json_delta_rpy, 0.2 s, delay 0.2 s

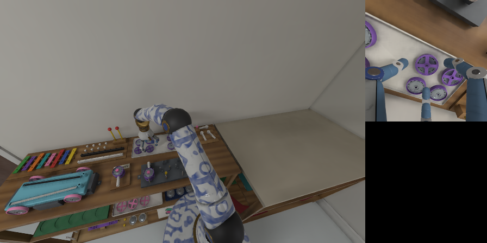R 566 240 829, -2 1 -100, 9 100 1, 77, tips 0 -47 147, 40 23 147, -40 23 147. Base. Camera 22 133 1485, 73 -17 -66, -22 -98 0

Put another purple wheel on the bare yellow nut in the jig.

{"arm": {"position": {"x": -1.0, "y": -0.6, "z": -8.4}, "grip": 0.49, "thumb": {"thumb_x": 0.0, "thumb_y": 5.3, "thumb_z": 0.0}, "index": {"index_x": -5.4, "index_y": -2.1, "index_z": 0.0}, "middle": {"middle_x": 4.3, "middle_y": -2.1, "middle_z": 0.0}}}
